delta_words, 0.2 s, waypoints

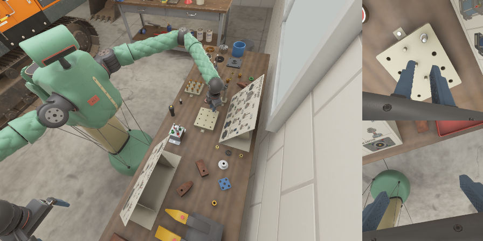R -500 624 19, 0 100 0, -42 0 -91, 110. L 140 872 673, -1 100 0, 40 1 -92, 24. Base. Camera 984, -7 83 56, 100 8 0

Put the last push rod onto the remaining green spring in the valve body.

R right 0 tipaway 0 L right 25 down 16 away 15 tipaway 0
